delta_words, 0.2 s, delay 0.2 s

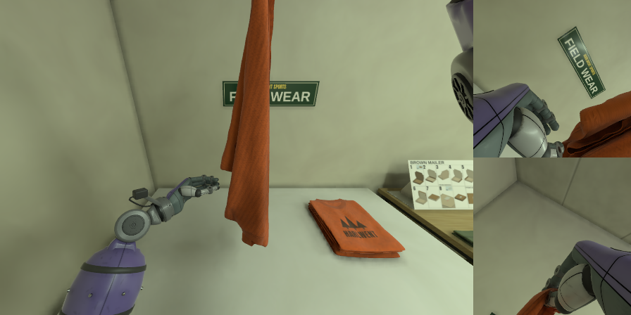R 63 -256 414, -15 47 87, -8 -88 46, 0, tips 14 39 125, 21 49 125, 5 48 126, -12 47 122. L -67 263 410, 98 -4 18, 18 0 -98, 18, tips 16 -31 123, 21 -63 125, 4 -66 125, -13 -68 121. Base. Head 0 23. Camera 1466, 0 39 92, 100 0 0

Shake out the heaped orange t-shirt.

R up 1 tipaway 0t506541477i497476487m501487493r500500500 L right 3 up 2 away 3 tipright 1 open 6t499505501i500497501m500500500r500500500 B500500500
